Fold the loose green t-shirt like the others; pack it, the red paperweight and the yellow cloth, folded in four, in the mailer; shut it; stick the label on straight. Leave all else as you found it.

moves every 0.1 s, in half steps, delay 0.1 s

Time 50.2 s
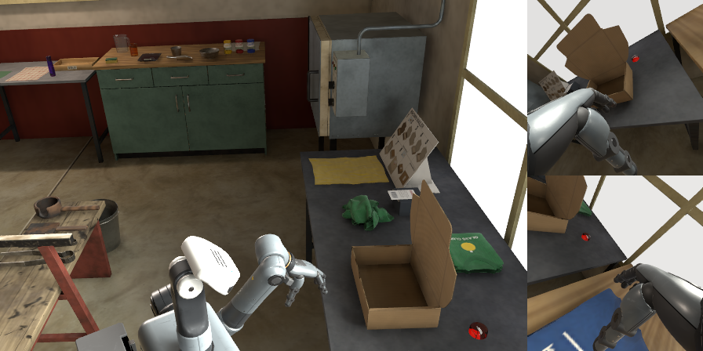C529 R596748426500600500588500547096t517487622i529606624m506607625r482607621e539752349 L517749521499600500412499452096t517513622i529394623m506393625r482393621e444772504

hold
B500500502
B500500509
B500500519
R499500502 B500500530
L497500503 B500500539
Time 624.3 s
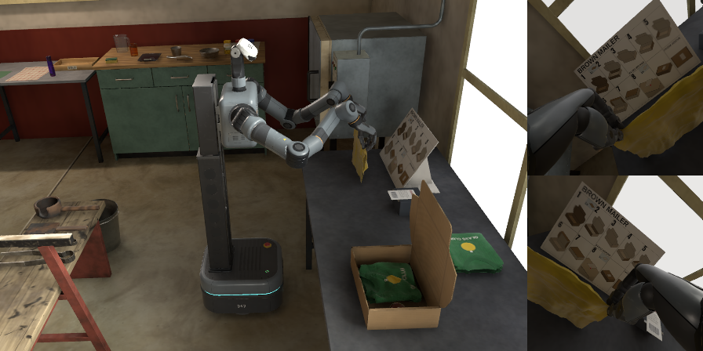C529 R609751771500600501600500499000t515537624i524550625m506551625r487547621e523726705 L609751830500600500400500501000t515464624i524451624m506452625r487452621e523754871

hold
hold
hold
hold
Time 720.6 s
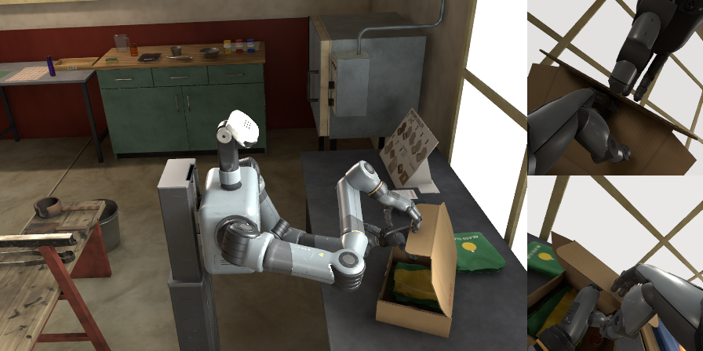C529 R600729577519598492591479464056t517508623i527581624m506580624r484585621e543715505 L615746564539508408417547469063t517491623i527411624m506412625r484415621e498774634

R505526498m500502500e498504495 L500528500i500503500m500502500
R508524497i500504500m500503500 L499524502i500503500
R508520497i500504500m500505500 L499520502m500502500
Ri500504501m500504501
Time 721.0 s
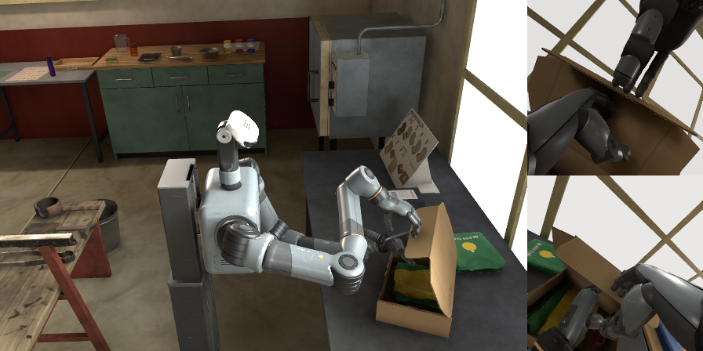C529 R601733577519598492591479464057t517508623i527583624m506581624r484585621e542715504 L614751564539508408417547469061t517491623i527414624m506413625r484415621e497774634

L500504500m500501500
hold
hold
hold
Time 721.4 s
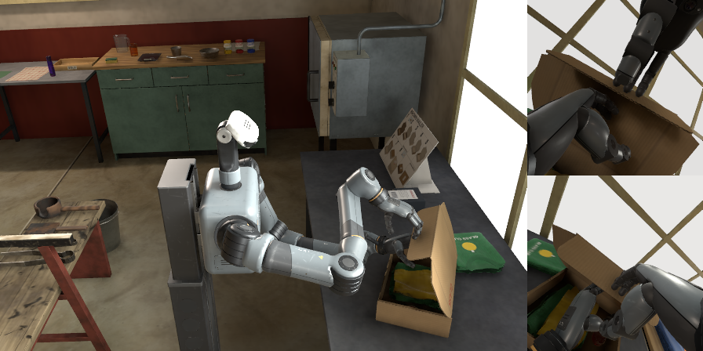C529 R601734577519598492591479464061t517508623i527586625m506585625r484585621e542716504 L614753564539508408417547469060t517491623i527415624m506415625r484415621e496775634

hold
hold
L504500502
Ri500500499
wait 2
R503506499
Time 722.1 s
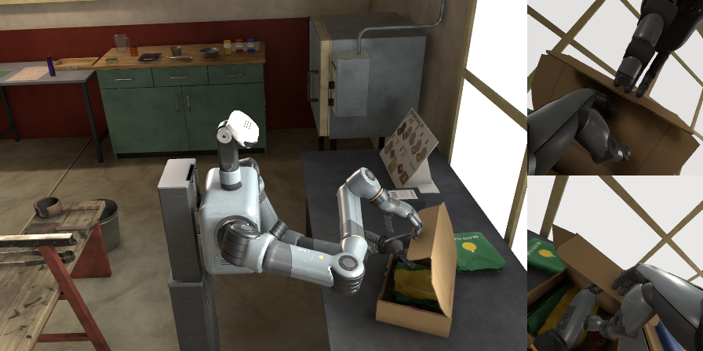C529 R601734577519598492591479464060t517508623i527586624m506585625r484585621e542716504 L614753565539508408417547469060t517491623i527415624m506415625r484415621e496775634

Rm500501500 Lt500499500i500502500m500501500r500501500
R500500500t500494501i501507501m500508500r499506500 L496502509502500501500t500493500i499507500m500507500r501507500
R499492502t500488500i501512500m500515499r499512500 L491504525506500501500t500488500i499512500m500512500r501512500
R497480503t500489500i501513500m500517499r499511500 L483506543512502503500t500488500i499512500m500512500r501512500
R494472504i501511499m500513499 L477508557514504504500t500499500i500501500m500501500r500505500
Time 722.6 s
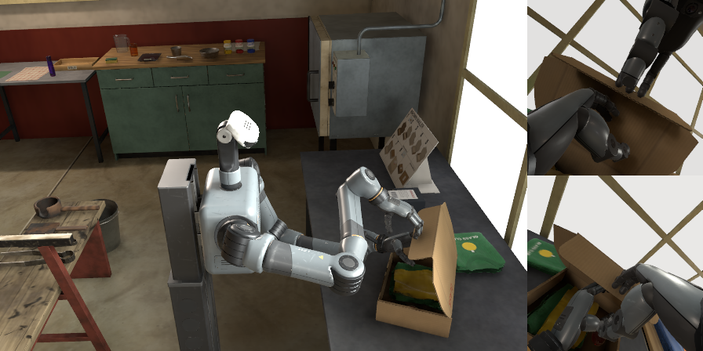C529 R601733577519598492591479464073t517502624i528592625m506592624r483591621e542716504 L613753567539511408417548470048t517485624i526422624m506421625r485422621e496775637

R493470506i500502500 L477510562517504505500t501491498i500505499m500502499r500504500
R495474506500498500500i500497500 L481512557520504504500t500499500i500503500m500504500
R496482505500496500500m500499501 L487510544524504504500t500497500m500505500
R498486504500494500500m500497501 L493510534526504505500t500494500i500503500m500502500
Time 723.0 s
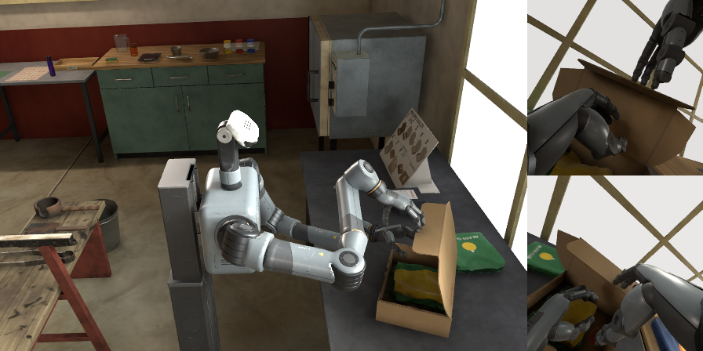C529 R599726578519598492591479465090t517496624i528599624m506605623r483597621e543713506 L608756581536525410415548480032t517477623i526429624m506428624r485429621e495769661

R500488504500494500500i500498501m500494501 L496508529527504508500t500501500i500499500
R500488504500494500500 L495510531527506508500t500496500i500502500m500502500
R499490506500496500500i500498501m500496500 L495510531528506506500t500502500i500499500m500501500
R499490506500496500500m500497500 L497512531530504507500
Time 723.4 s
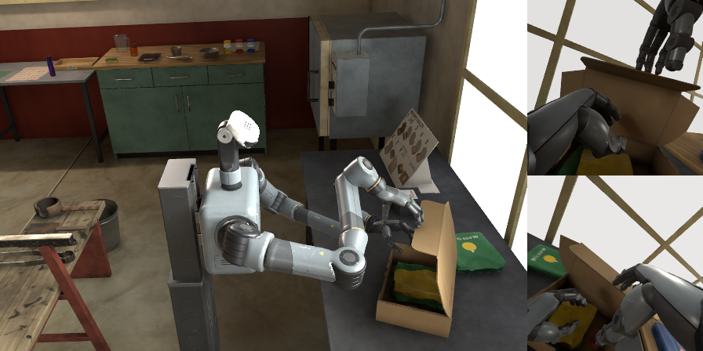C529 R599724579520598493592479468087t517496624i528598625m506600625r483597621e543712506 L607758587531544416412547493028t517475623i526431624m506430624r485430621e500756678

R498490505501494498500 L497512531530504507500m500499500e531410564
R498490504501494498500 L495510531528506506500
R500490504500494500500 L494510528528506506500
R500490504500494500500i500500499 L496510524527504508500
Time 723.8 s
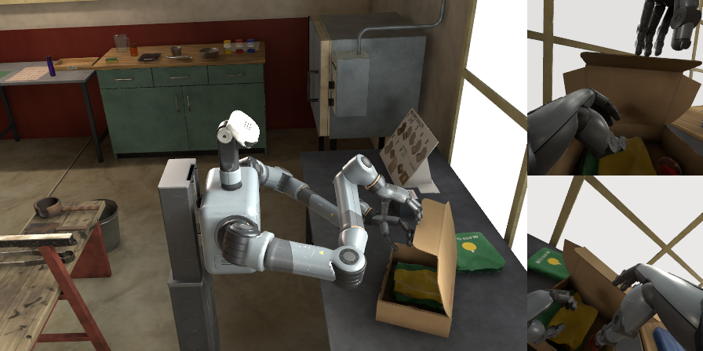C529 R599722580521598494593478471085t517496624i528597625m506598624r483597621e543711506 L606761593526561425410543504030t517476623i526430624m506430624r485430621e504742688

R499490506500494500500i500501499 L496514524529504509500
R499488508499494497500 L492516523530506507500
R497486512499494497500i500501500 L491518520530506507500
R498486514501494498500 L487520514528504506500
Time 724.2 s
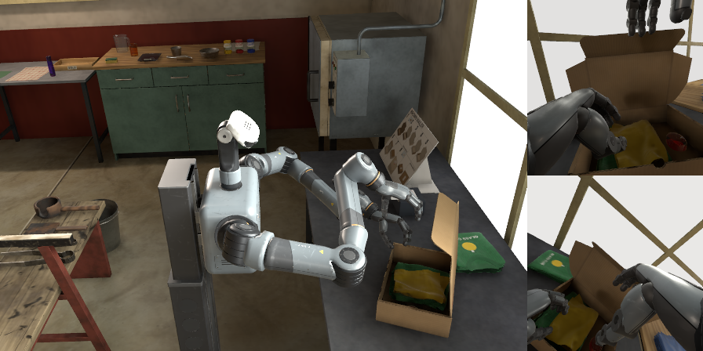C529 R599719582522597494594477476085t517496624i528597624m506597624r483597621e544710506 L604765599519578440408536517031t517477623i526430624m506430624r485430621e511720694

R498488514500494500500e502490505 L487524510528504506500
R498490514500492500500e501490503 L486526507529504509500
R499490513501494498500e501492503 L490520507525504507500
R499492508501496498500 L492514503518504504500
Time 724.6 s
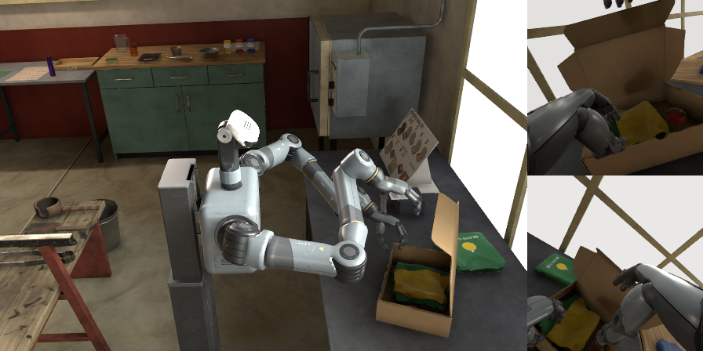C529 R598717585522597495595477481085t517496624i528598625m506597624r483597621e544708507 L602769602514588455407528525031t517477623i526430624m506430624r485430621e514710693

R499496506 L495508502512502503500
R500498504500498500500 L497502501
R500500500
hold
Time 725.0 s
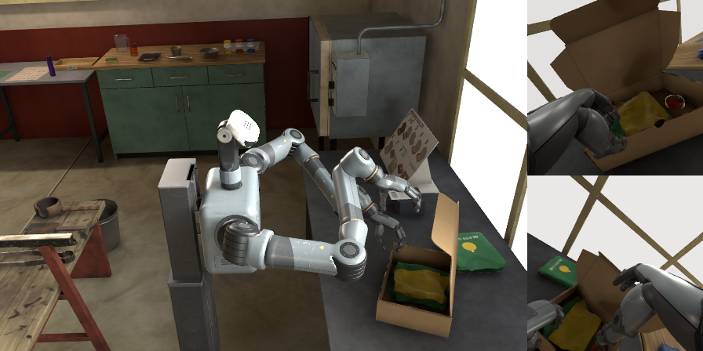C529 R598716586523597496596476483085t517496624i528598625m506597624r483597621e544708508 L601771603512592464407523529031t517477623i526430624m506430624r485430621e516706692

hold
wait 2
L498500499
hold
L498498499
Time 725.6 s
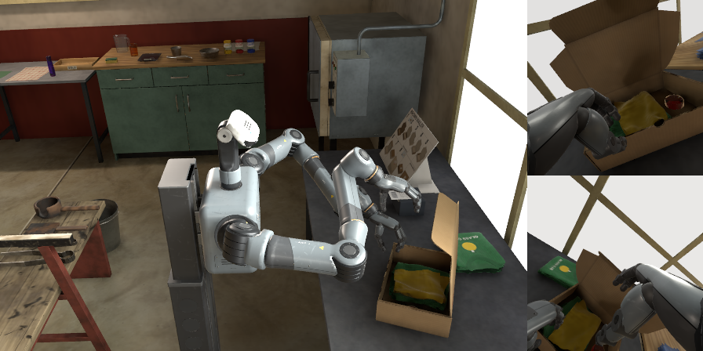C529 R598716586523597496596476483085t517496624i528598625m506597624r483597621e544708508 L600772602511592463407523529031t517477623i526430624m506430624r485430621e516706692

hold
hold
L500508500
L502514501
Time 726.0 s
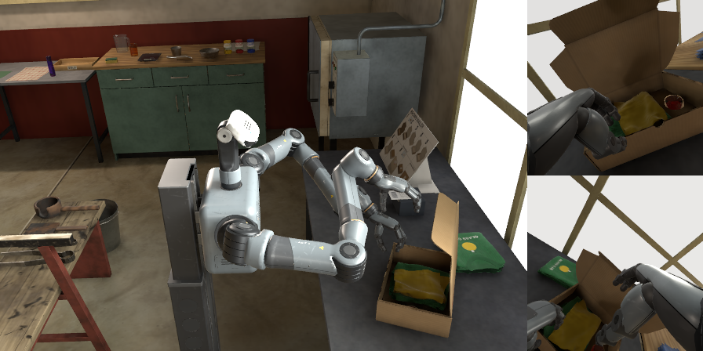C529 R598716586523597496596476483085t517496624i528598625m506597624r483597621e544708508 L600771602511592463407523529031t517477623i526430624m506430624r485430621e516706692

L503522499500502500500
L504528500
L504532502
L504530502498500499500
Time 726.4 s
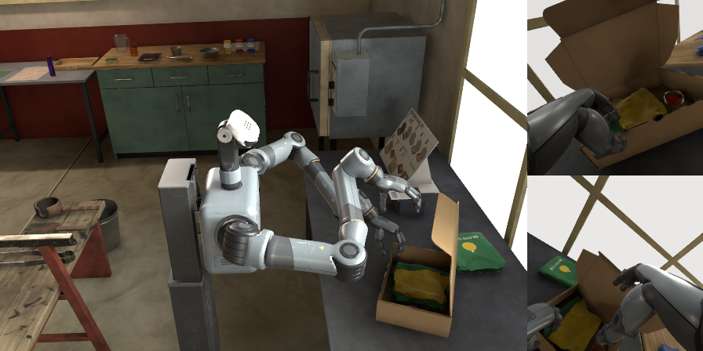C529 R598716586523597496596476483085t517496624i528598625m506597624r483597621e544708508 L601777602511592463407523530031t517477623i526430624m506430624r485430621e517709692

L504524502
L503516499500502500500
L501508498
hold
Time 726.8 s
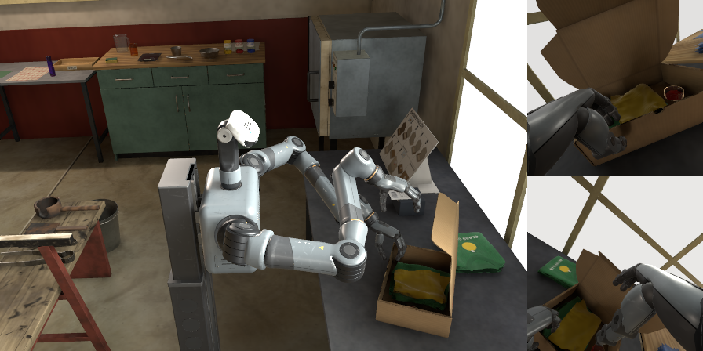C529 R598716586523597496596476483085t517496624i528598625m506597624r483597621e544708508 L602782602511592463408523530031t517477623i526430624m506430624r485430621e517714691

hold
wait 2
Lt500498500i500501500m500503500r500504500
Lt500496500i500503500m500505500r501506500
Lr501506500
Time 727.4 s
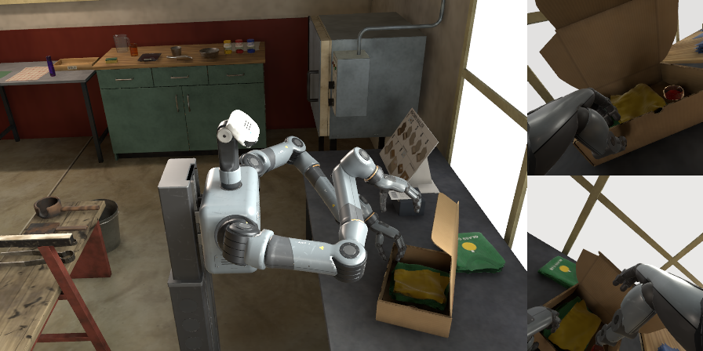C529 R598716586523597496596476483085t517496624i528598625m506597624r483597621e544708508 L602782602511592463408523530027t517475623i526431624m506432624r486433621e517714691

Lt500497500i500503500m500505500r501506500
Lt500497500i500503500m500505500r501506499
Li500503500m500505500r501506499
Lt500497500i500503500m500505500r501506500
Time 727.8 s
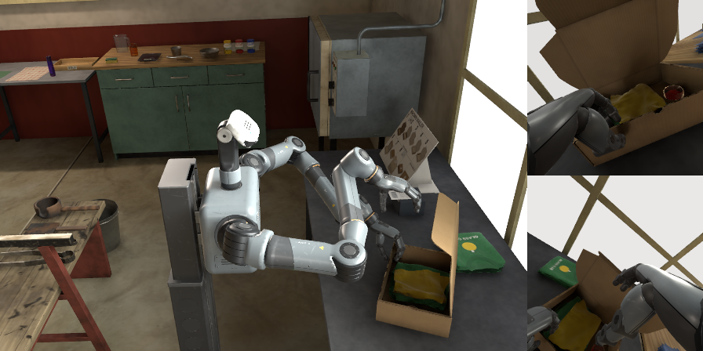C529 R598716586523597496596476483085t517496624i528598625m506597624r483597621e544708508 L602782602511592463408523530019t517472623i525434624m506438625r486440621e517714691

Lt500497500i500503500m500505500
Lt500497500i500503500m500505500r500505500
Lt500497500i500504500m500505500r500505500
Lt500496500m500505500
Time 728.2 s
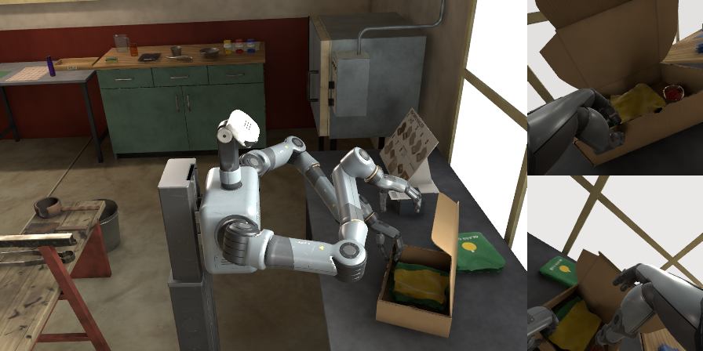C529 R598716586523597496596476483085t517496624i528598625m506597624r483597621e544708508 L602782602511592463408523530011t517468623i525438624m506444625r487446621e517714691

Li500504500m500504500
Lt500496501i500504501m500503500
Lt500501500i500504500
Li500505500
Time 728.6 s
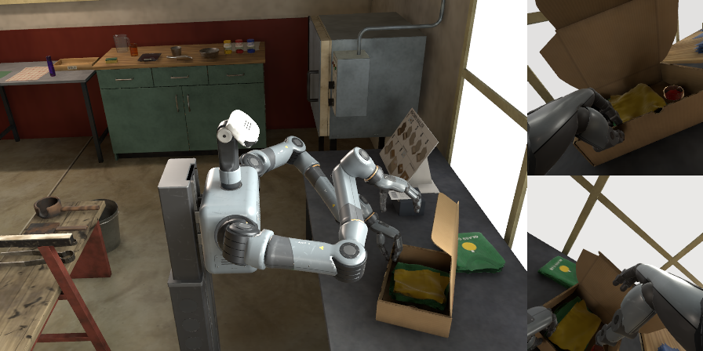C529 R598716586523597496596476483085t517496624i528598625m506597624r483597621e544708508 L602781603511592463408523530004t517466624i524442625m506448625r487448622e517714691

Lt500496499i500502499r500502499
Lt500491498i500503499m500502499
Lt501486497i500504498m500504498r500503499
Lt501485496i500505498
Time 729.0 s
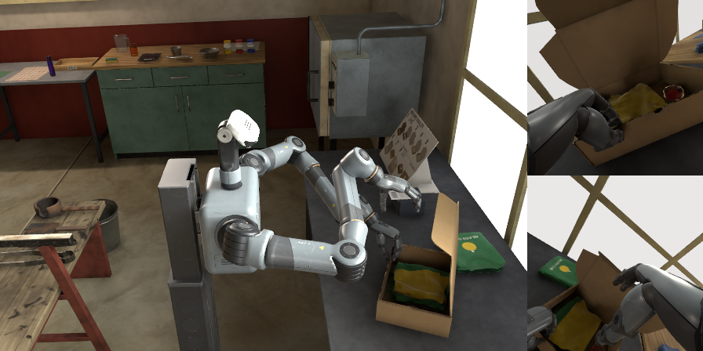C529 R598716586523597496596476483085t517496624i528598625m506597624r483597621e544708508 L601782602511592463408523530001t517465624i524446624m506448625r487448621e517714691

Lm500505497
R500500500 Lr500504498
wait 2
R492494488504498500500t500506500i499494500m500494500r501494500 L496500500500496500500
R482486472507498499500t500511500i499488500m500489500r501488500 L489500500500494500500e493502506
R472480455511496500500t500512500i499488500m500488500r501488500 L479500497500492500500e490504507
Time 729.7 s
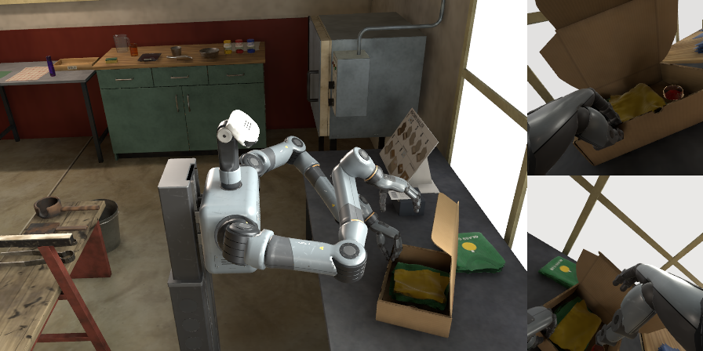C529 R597715584523597498596477483078t517499624i528594625m506594624r483594621e543709504 L601782603511592463407523529000t517463624i524447623m506448625r487448622e516714691

R463476444515494500500t500511500i499488500m500488500r501488500 L471500496500492500500
R461472441517494501500t500511500i499488500m500488500r501488500 L469500495500492500500
R461474439515494500500t500510500i499488500m500488500r501489500e467518433 L471500496500490500500
R468478435515494500500t500509500i500495500m500495500r500495500e461516430 L473500497500490500500
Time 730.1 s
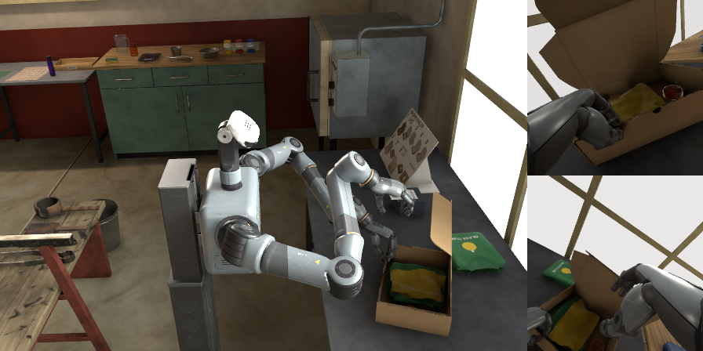C529 R591711575523597508596478484052t517512624i527580625m506580625r484580621e539712494 L596782602513592464406523525000t517463624i524447623m506448625r487448622e514715693

R473482433517492501500t500502500i500497500m500496500r500497500 L473500497500490500500
R482486428517492501500t500503500r500498500 L476498496500490500500
R491490426520492500500i500498500m500499500 L477498497500492500500
R500496426520492500500t501511498i499493499m500497499 L479498497500492500500
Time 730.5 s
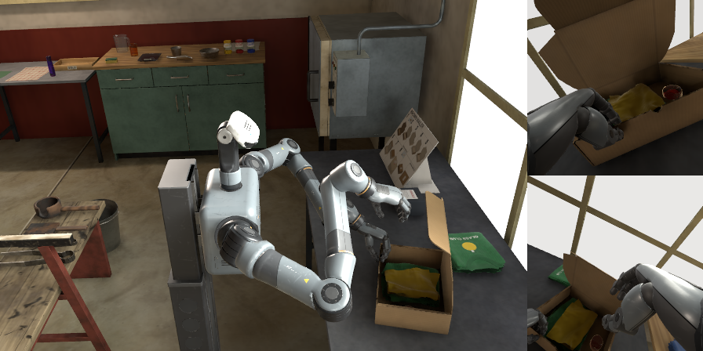C529 R585707561522595522597481487038t517519624i526573625m506573625r485573621e529717479 L591782601516592465404523518000t517463624i524447623m506448625r487448621e511717694

R505500425520492500500t500502500i500499500m500499500 L479500497500492500500
R509502425519492502500t500499500 L482498496500494500500
R510502423519494502500m500501501 L482498496500494500500
R511502426518494499500i500502500m500501500 L483498499500494500500
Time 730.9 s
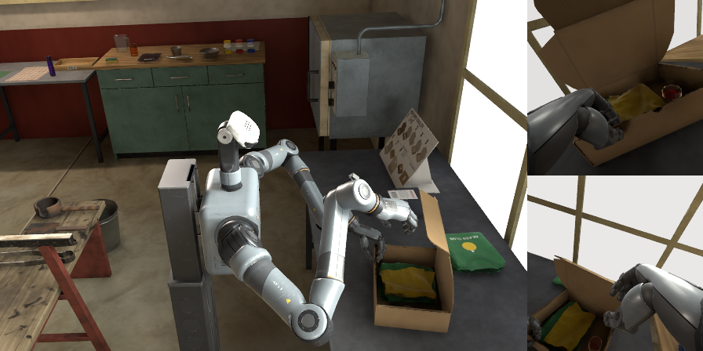C529 R586706545519591538598483491031t517523623i526570625m506571624r485572621e515726468 L587782600518592466404523513000t517463624i524447624m506448625r487448621e509719695

R513504427518492499500i500501500e445532480 L481498498500494500500
R519508428520492500500 L481498498500492500500
R525512428522492501500 L480500496500492500500t503488496
R535520437519494502500 L478500495500492500500
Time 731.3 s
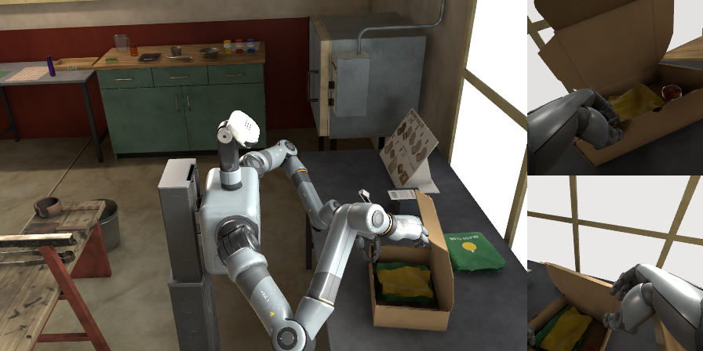C529 R590708528516583553599485494034t517521623i526572625m506572624r485572621e502735464 L582782600519592467403523508000t517463624i524447624m506448625r487448621e508720695

R545524448515496500500 L478500495500492500500
R553528460511496500500 L477500497500492500500
R557532471509496500500 L479498497500490500500
R560534478509496500500 L480498496500492500500
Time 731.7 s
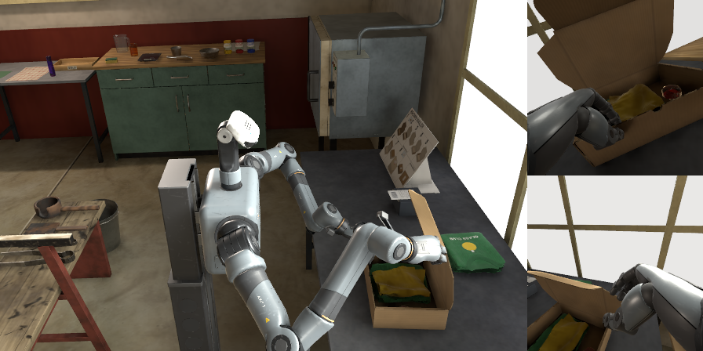C529 R599712518513577562599486497035t517521623i526572625m506572624r485572621e502738465 L578782599521592468403523503000t517463624i524447624m506448625r487448621e507722695

R562536479509498500500 L480498496500492500500e501506498
R562536479509498500500 L478500495500492500500e500506500
R559536480509498500500 L480498496500492500500e501506498
R547528484507498499500 L484498497500494500500
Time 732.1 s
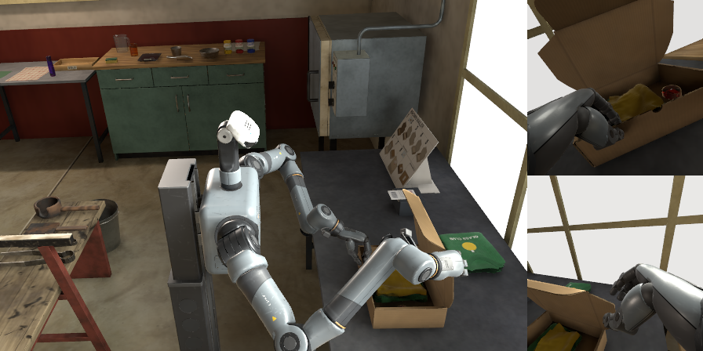C529 R612720514511573567599487499035t517521623i526572625m506572624r485572621e507740469 L574782598523592469403524497000t517463624i524447624m506448625r487448621e507724695

R533520490505500498500 L488498497500494500500
R516510494503500499500 L492500499
R505502498
hold
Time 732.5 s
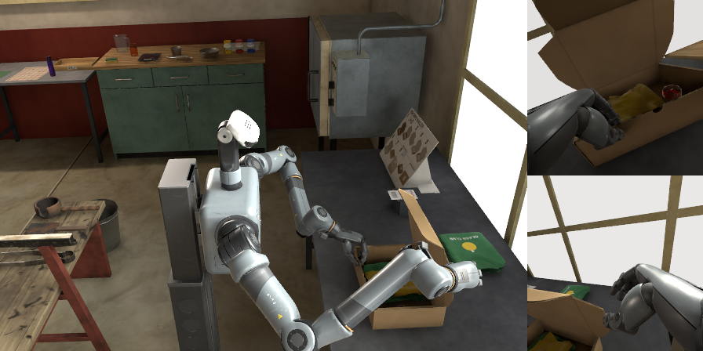C529 R619725512510570571599486500035t517521623i526572625m506572624r485572621e511740472 L571782597524592470403523494000t517463624i524447624m506448625r487448621e507725694

hold
hold
Lt501487496m500505498
L499498502
hold
L499498502
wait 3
Lt501494498i500502499m500503499r500502499
Lt501500500i500501500m500501500r500501500
Lt500501500i500499500m500499500r500499500
Lt500501500i500498500m500498500r500498500
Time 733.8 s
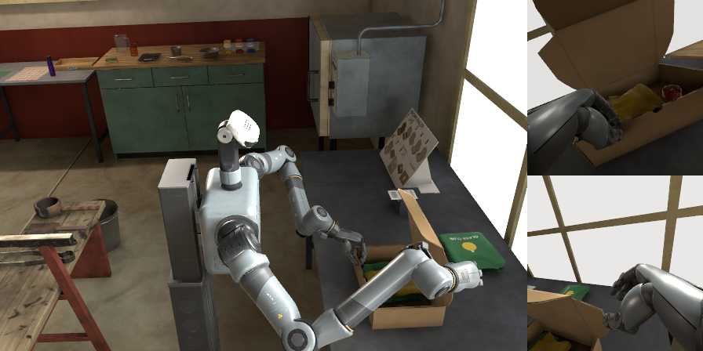C529 R619725512510570571599486500035t517521623i526572625m506572624r485572621e511740472 L571782598524592470403523494001t517464624i524447624m506448626r487448622e507725694

Lt500502500i500497500m500497500r500497500
Lt500502500i500497500m500497500r500497500
Lt500507499i501491500m500489499r499489500
Lt500512500i501486501m500485500r499485500
Lt500511500i501486501m500488499r499489499
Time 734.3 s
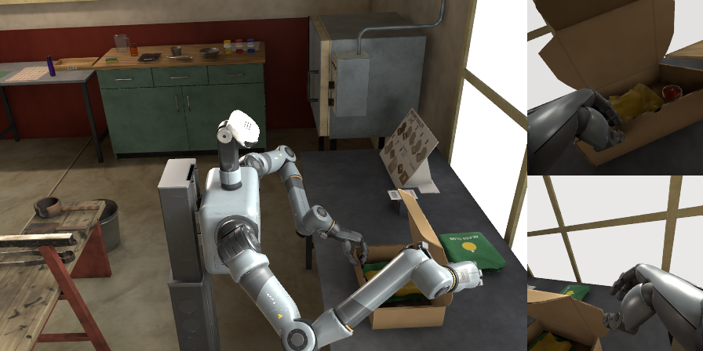C529 R619725512510570571599486500035t517521623i526572625m506572624r485572621e511740472 L571781598524592470403524493009t517468624i525442624m506442625r486442622e507725694

Lm500491500r499491499
hold
hold
hold
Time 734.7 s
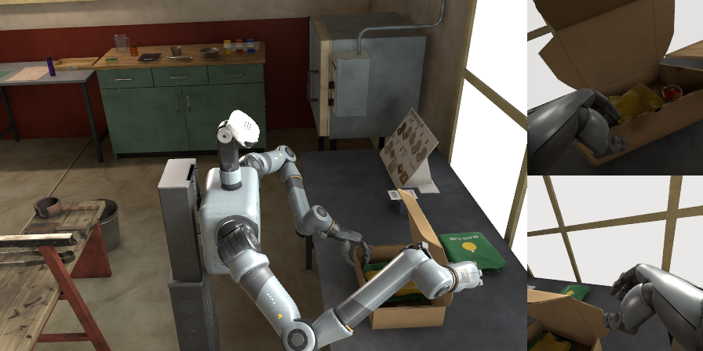C529 R619725512510570571599486500035t517521623i526572625m506572624r485572621e511740472 L571781598524592470403523493034t517478624i526428625m506428625r485428621e507725694

hold
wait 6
L500482504
L502460510
L508440526496502500500
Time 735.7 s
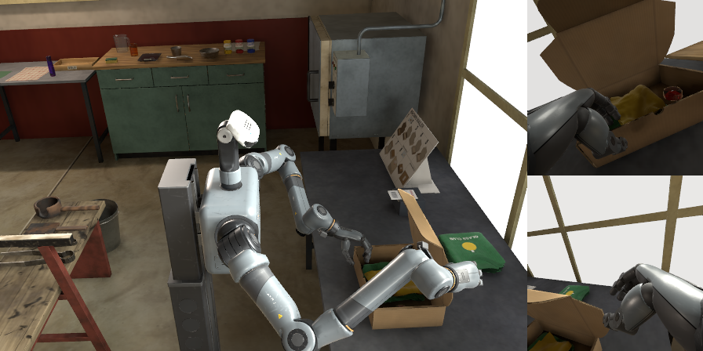C529 R619725512510570571599486500035t517521623i526572625m506572624r485572621e511740472 L572778599524592470403523493034t517479624i526428625m506428625r485427621e506723695

L516428542491502500500
L523432556486504502500
L532440567483506503500
L536446571481506504500
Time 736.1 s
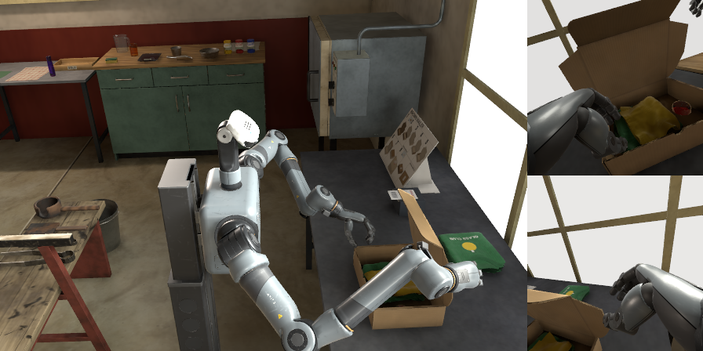C529 R619725512510570571599486500035t517521623i526572625m506572624r485572621e511740472 L575765608523590462403522494034t517479624i526428625m506428625r485427621e499710701

L538446572481506503500
L541444566481504503500
L545442562483504503500
L550442560484504502500
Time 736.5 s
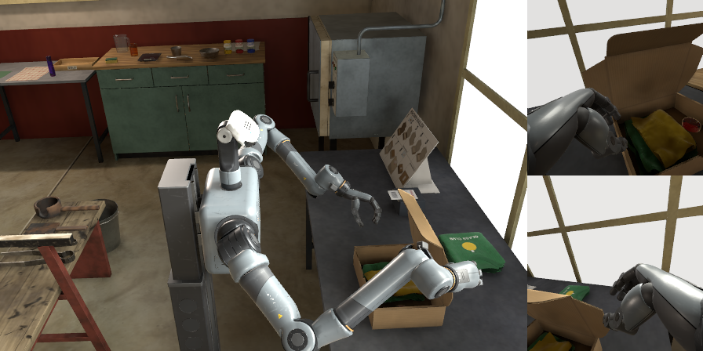C529 R619725512510570571599486500035t517521623i526572625m506572624r485572621e511740472 L584753622519584449402519495034t517479624i526428625m506428625r485427621e487694704

L554444557485504500500
L549450548488504501500
L542456538490502502500
R498500499 L539460535490502502500
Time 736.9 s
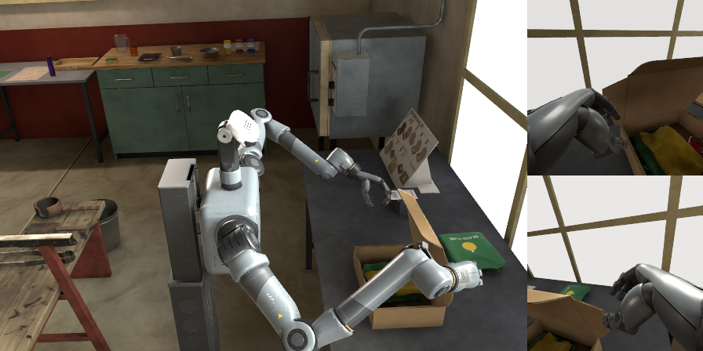C529 R619725512510570570599486500035t517521623i526572625m506572624r485572621e511740472 L595740634516578440402517496034t517479624i526428625m506428625r485427621e486686702

L539462535490502502500
L540462533490502502500
L545462531490502502500
L561462521490504502500
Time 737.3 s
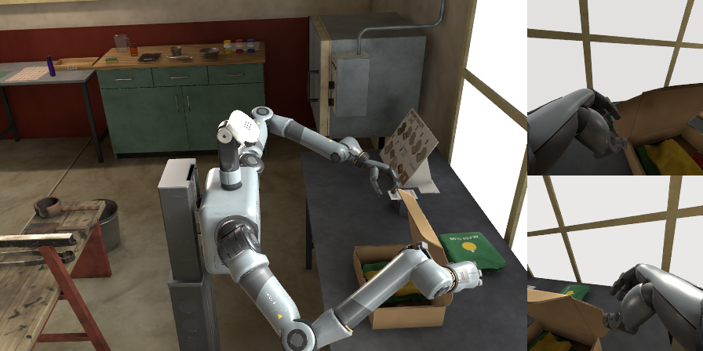C529 R619725512510570571599486499035t517521623i526572625m506572624r485572621e511740472 L603732640514574434401516497034t517479624i526428625m506428625r485427621e488685702

L570464509493504501500e558514487
L565474501495502502500e556508483
L548482495496500500500e543510486
L523492497e523506493
